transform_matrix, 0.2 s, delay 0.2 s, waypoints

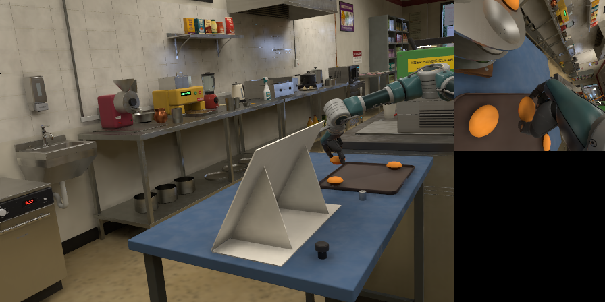R 564 -399 81, -23 -30 -93, 79 -62 0, 33, tips 15 14 124, 14 79 125, 7 44 68, -10 41 61, -21 40 55. Base. Camera 63 1018 440, 56 -80 -20, -83 -55 -9
matrix: 0.571 0.787 -0.233 0.564 0.730 -0.616 -0.296 -0.399 -0.377 -0.002 -0.926 0.081; gripper: 0.033; thumb: 0.015 0.014 0.124; index: 0.014 0.079 0.125; middle: 0.007 0.044 0.068; ring: -0.010 0.041 0.061; little: -0.021 0.040 0.055
base: 0.000 0.000 0.000

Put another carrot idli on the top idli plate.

matrix: 0.363 0.919 -0.152 0.608 0.852 -0.393 -0.346 -0.337 -0.378 -0.004 -0.926 0.131; gripper: 0.018; thumb: 0.015 0.018 0.124; index: 0.015 0.074 0.125; ring: -0.010 0.041 0.062
base: 0.000 0.000 0.001
